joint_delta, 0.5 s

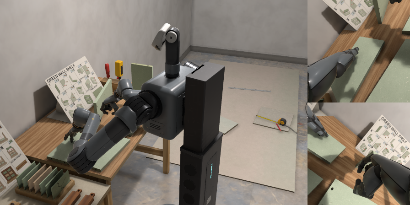R joints 20 35 -44 122 12 -83 49, 518 -85 88, 0 -2 -100, 99 17 0, 7, tips 17 29 108, 25 63 109, 6 44 75, -13 40 67. L joints 23 58 -47 123 35 -71 49, 497 178 42, -19 6 -98, -96 21 20, 18, tips 58 -103 74, 33 -143 97, 6 -133 119, -22 -144 97. Torso joints 620. Base. Camera -654 1149 1092, 50 -72 -48, -82 -57 -1

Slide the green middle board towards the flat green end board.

R500500500498500501500501t500500501i500500500m500500499r500500500 L447535507565479495524508t500500500i500500501m500484486r500501500 B500500500
